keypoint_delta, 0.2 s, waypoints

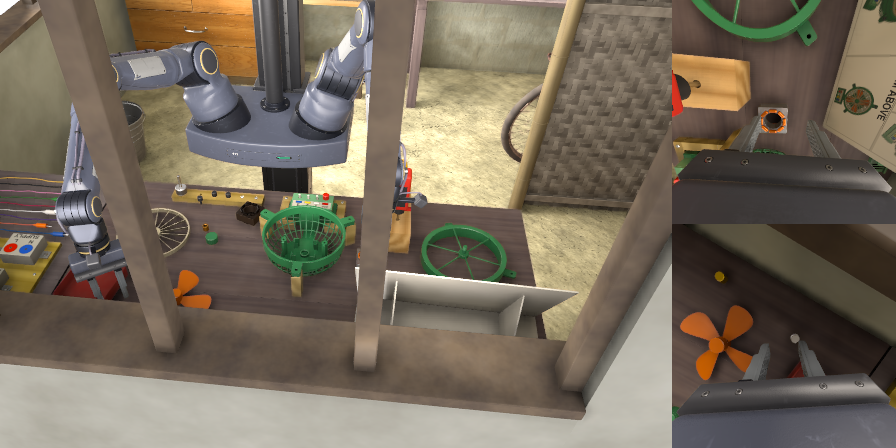R -483 1001 834, 12 97 -21, -88 1 -48, 40. L 116 992 994, 0 100 0, -10 0 -99, 65. Base. Camera 1085, 1 68 73, 100 -1 0

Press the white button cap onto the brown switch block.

R485513490499501495498499497 L500500500 B500500500
